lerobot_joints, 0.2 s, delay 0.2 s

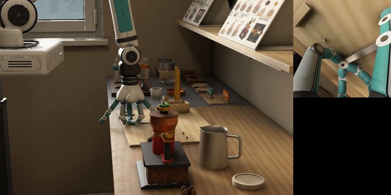R joints -15 40 130 2 9 97, 414 99 9, 0 1 -100, 11 -99 -1, 15, tips 0 -16 131, 107 -35 134, 9 14 131, -8 11 130, -103 -34 138. Torso joints 761. Base. Camera 471 -1559 488, 0 97 -22, 100 0 -1
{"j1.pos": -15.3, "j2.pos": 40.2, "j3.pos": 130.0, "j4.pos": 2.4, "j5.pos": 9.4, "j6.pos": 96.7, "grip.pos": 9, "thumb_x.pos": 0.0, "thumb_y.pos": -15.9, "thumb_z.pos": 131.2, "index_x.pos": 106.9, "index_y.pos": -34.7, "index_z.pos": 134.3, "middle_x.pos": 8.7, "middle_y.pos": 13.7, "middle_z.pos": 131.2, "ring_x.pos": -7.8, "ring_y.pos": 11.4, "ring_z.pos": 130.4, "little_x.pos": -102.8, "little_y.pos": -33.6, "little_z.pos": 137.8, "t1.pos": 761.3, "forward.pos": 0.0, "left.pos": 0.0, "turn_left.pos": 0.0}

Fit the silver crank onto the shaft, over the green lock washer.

{"j1.pos": -15.2, "j2.pos": 37.6, "j3.pos": 130.7, "j4.pos": 1.8, "j5.pos": 11.6, "j6.pos": 97.2, "grip.pos": 0, "thumb_x.pos": 0.0, "thumb_y.pos": -11.1, "thumb_z.pos": 128.0, "index_x.pos": 100.2, "index_y.pos": -32.5, "index_z.pos": 140.1, "middle_x.pos": 7.2, "middle_y.pos": 8.2, "middle_z.pos": 128.8, "ring_x.pos": -6.3, "ring_y.pos": 7.8, "ring_z.pos": 128.6, "little_x.pos": -100.1, "little_y.pos": -32.7, "little_z.pos": 140.1, "t1.pos": 761.3, "forward.pos": 0.0, "left.pos": -0.1, "turn_left.pos": 0.0}
